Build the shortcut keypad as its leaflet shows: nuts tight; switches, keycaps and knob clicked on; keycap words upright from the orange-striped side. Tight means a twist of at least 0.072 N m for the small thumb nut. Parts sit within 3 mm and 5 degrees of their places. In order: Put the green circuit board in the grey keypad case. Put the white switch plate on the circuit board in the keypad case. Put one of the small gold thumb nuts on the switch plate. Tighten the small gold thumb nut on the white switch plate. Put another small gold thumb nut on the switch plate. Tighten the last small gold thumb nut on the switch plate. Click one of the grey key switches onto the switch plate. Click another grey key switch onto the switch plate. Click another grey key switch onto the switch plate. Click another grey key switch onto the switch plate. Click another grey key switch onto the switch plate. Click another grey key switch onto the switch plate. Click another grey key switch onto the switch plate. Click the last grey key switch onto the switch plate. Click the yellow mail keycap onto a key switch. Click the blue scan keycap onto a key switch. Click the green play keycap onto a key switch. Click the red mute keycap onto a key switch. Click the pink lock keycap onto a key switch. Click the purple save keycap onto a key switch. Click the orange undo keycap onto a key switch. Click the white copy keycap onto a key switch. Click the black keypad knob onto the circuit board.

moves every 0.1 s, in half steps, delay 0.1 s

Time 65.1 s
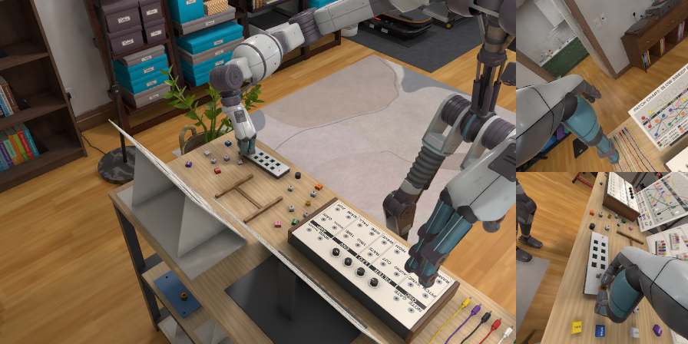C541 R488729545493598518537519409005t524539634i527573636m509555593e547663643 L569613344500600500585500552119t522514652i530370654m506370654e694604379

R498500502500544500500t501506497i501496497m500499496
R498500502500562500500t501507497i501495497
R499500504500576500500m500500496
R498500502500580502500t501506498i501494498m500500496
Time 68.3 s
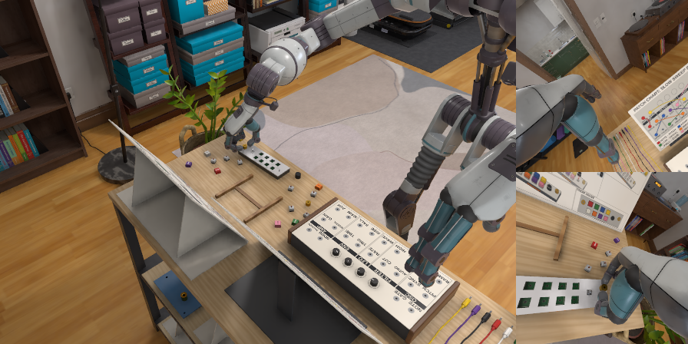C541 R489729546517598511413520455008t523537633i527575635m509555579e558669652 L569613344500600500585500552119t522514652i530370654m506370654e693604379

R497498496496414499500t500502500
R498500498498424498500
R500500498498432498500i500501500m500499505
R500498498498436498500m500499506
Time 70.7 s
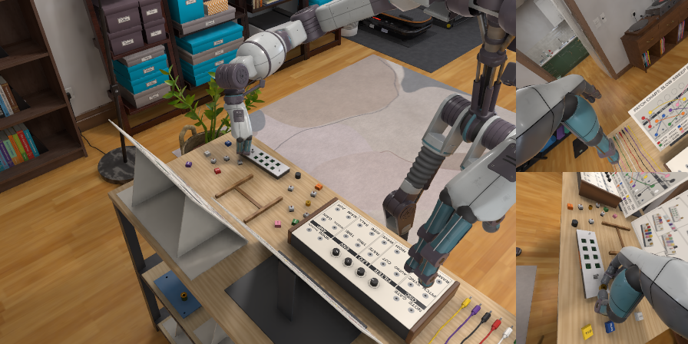C541 R488729545500598520505520402003t524540633i527572635m509554590e549662647 L569613344500600500585500552119t522514652i530370654m506370654e693604379

R499500504498574502500m500500496
R501500504498570502500m500500496
R501500504498568502500m500500496
R501500504500572500500
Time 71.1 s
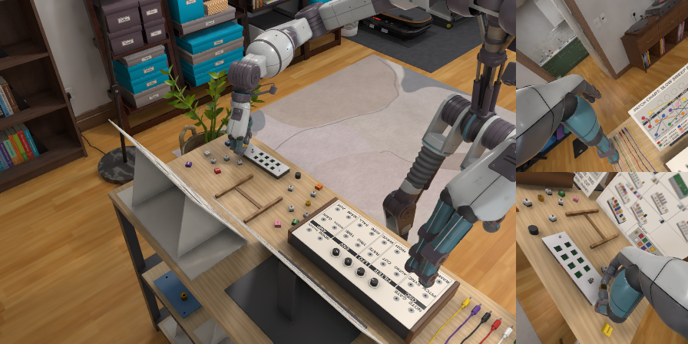C541 R488729546510598517451520415002t524541633i527572635m509554584e555662654 L569613344500600500585500552119t522514652i530370654m506370654e694604379

R501500504500576500500m500500496
R503500504500582502500
R503500504500588502500m500501497
R503500504502594502500e513544471
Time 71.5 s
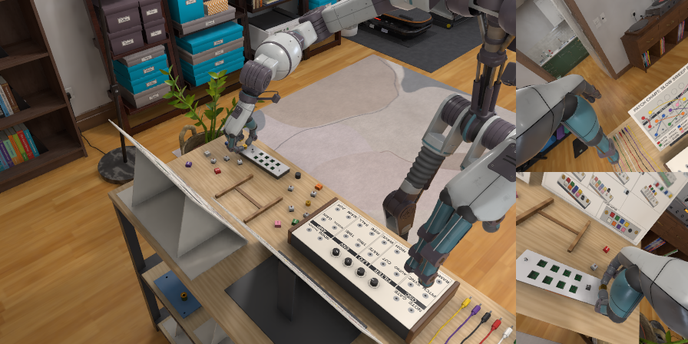C541 R488729546518598508413520455002t524541633i527572635m509554581e559668653 L569613344500600500585500552119t522514652i530370654m506370654e693604379

R503500504502596502500
R504500501502596502500m500501499
R504500501502596500500
R504500501504584499500
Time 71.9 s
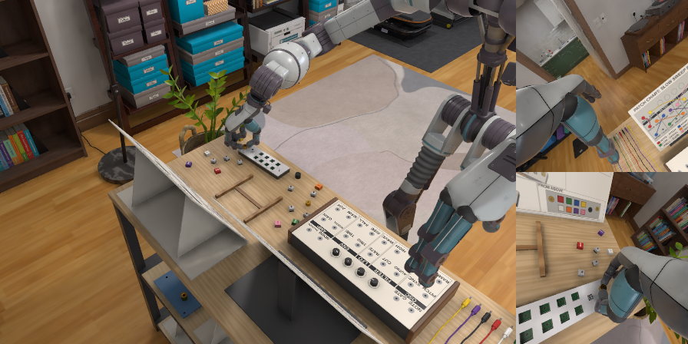C541 R489729546519598495404520520003t524541633i527572635m509555579e561679644 L569613344500600500585500552119t522514652i530370654m506370654e693604379

R504500499504568499500e502538441
R502500500504542499500
hold
hold
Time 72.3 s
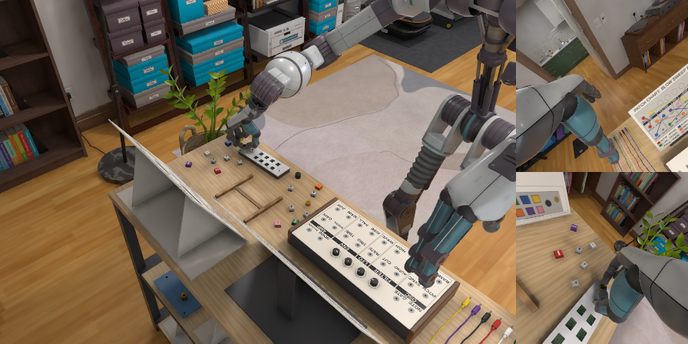C541 R490729546517598490416520550003t524541633i527572635m509556579e562684637 L569613344500600500585500552119t522514652i530370654m506370654e693604379

R500500500502500500500
Ri501496497
Rt500502499i500498499
R500500500500496500500t500499500i500501500
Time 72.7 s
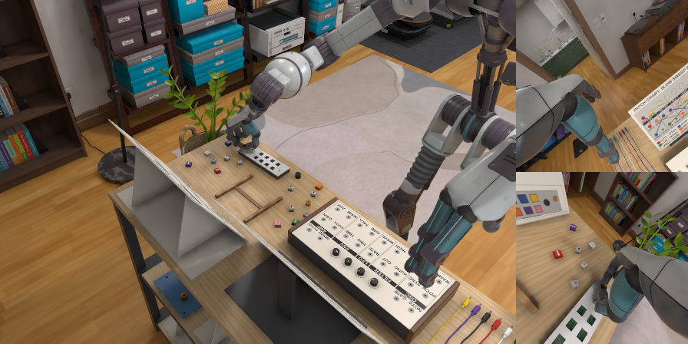C541 R490729546517598491416519550003t524541633i527572635m509556579e562684636 L569613344500600500585500552119t522514652i530370654m506370654e693604379

R500500500500480500500
R498500500500458500500t500499500i500501500
R498500498500430500500t500499500i500501500
R496500499498408500500t500498500i500502500
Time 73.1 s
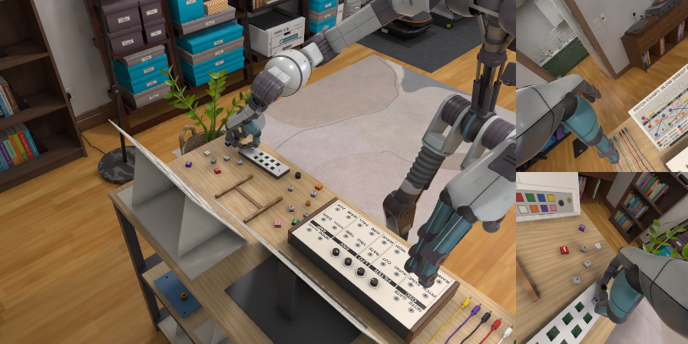C541 R489729546518598495407519533006t524539633i527574636m509556579e561682639 L569613344500600500585500552119t522514652i530370654m506370654e693604379

R496500499498394500500t500498500e488432571
R496500499498392500500
R496500499496396501500
R497500496496404499500t500501500i499502500m500499504
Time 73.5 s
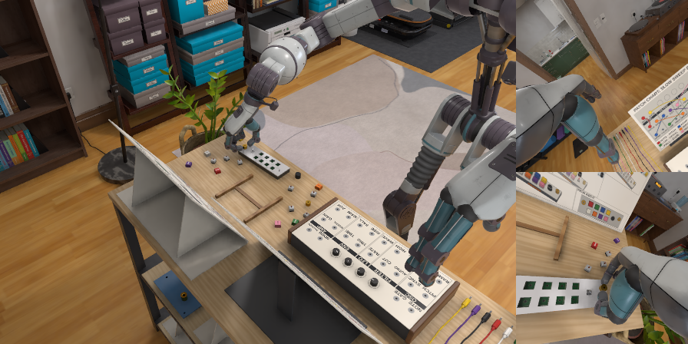C541 R489729546518598510409520463008t524537633i527575636m509556579e559670651 L569613344500600500585500552119t522514652i530370654m506370654e694604379

R499500496496414499500t500502500m500499506
R499500496498424498500
R500500498498432498500m500500504
R500500498498436498500
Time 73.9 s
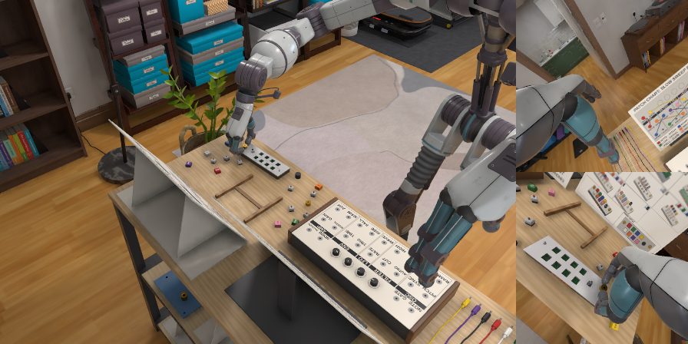C541 R488729546510598517445520419007t524539633i526577635m509555585e555662654 L569613344500600500585500552119t522514652i530370654m506370654e693604379

R500500498498436498500
R500500498500434498500
R499500496500428498500
R501500496500422498500
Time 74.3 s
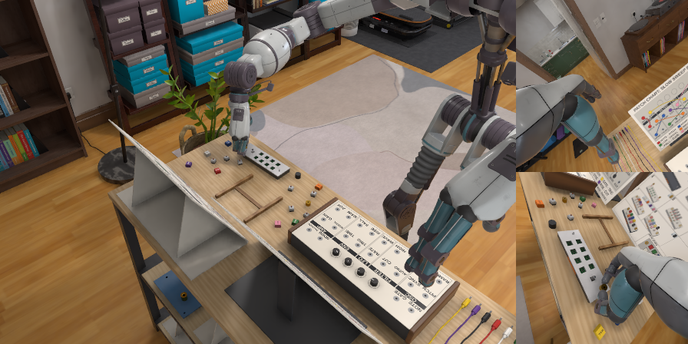C541 R488729546501598520494520402007t524539633i526577635m509555586e551660650 L569613344500600500585500552119t522514652i530370654m506370654e693604379

R501500496500422498500
R501500496500430498500
R502500498500454500500
hold
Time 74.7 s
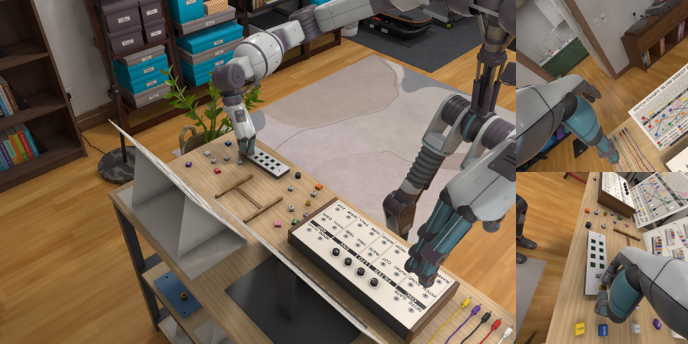C541 R488729545493598517537519409007t524539633i526577635m509555586e547661645 L569613344500600500585500552119t522514652i530370654m506370654e693604379

R500500500502496498500
hold
hold
R500500500500502500500t501500500i500499500m500500507
